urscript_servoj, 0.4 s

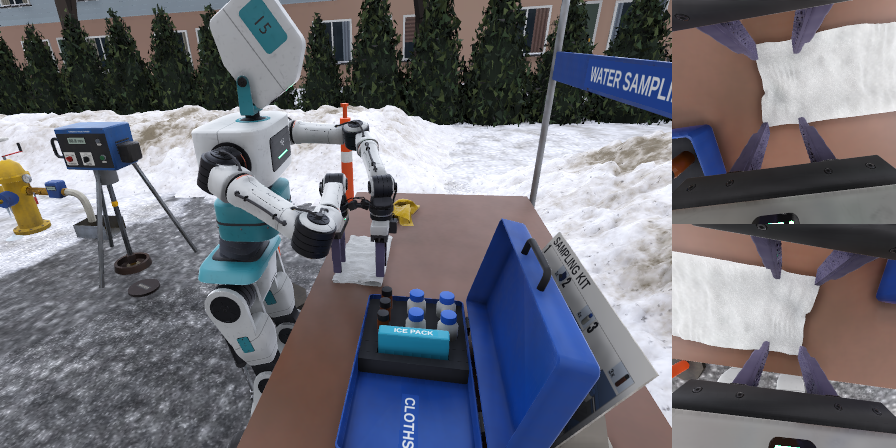R joints 70 31 -87 124 -109 93 -83, 315 -81 50, 1 1 -100, -7 -100 -1, 54. L joints 90 -8 -108 69 97 -74 -108, 444 -94 48, 0 1 -100, 7 100 0, 54. Torso joints 389. Base. Camera 480 -1126 667, -15 90 -42, 99 14 -5
servoj([1.2132, 0.5380, -1.5233, 2.1729, -1.9070, 1.6245, -1.4560]) # right
rq_move(148) # right
servoj([1.5775, -0.1380, -1.8800, 1.2036, 1.6929, -1.2898, -1.8847]) # left
rq_move(146) # left
set_torso([0.389])
set_base([0.000, 0.000, 0.0000])

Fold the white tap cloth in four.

servoj([1.1718, 0.5071, -1.5699, 2.1136, -1.9690, 1.5862, -1.4790]) # right
servoj([1.5413, -0.1299, -1.9224, 1.2130, 1.6631, -1.2303, -1.8652]) # left
set_torso([0.392])
set_base([0.000, 0.000, 0.0003])
